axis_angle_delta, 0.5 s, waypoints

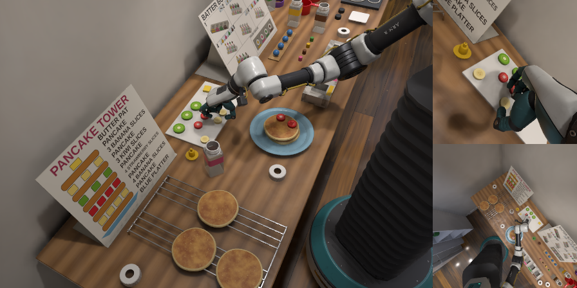R 501 -497 912, 0 1 -100, 76 -65 -1, 25, tips 17 19 107, 16 75 108, 6 43 74, -10 40 66, -21 39 59. Base. Camera 902 197 1760, -31 -55 -77, -85 53 -4

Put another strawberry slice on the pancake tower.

position: 6.1 -4.5 -3.0; rotation: -0.12 0.03 -0.99 3.2; thumb: 0.0 0.0 0.0; middle: 0.0 0.0 0.0; little: 0.0 0.0 0.0
base: 0.0 0.0 0.0
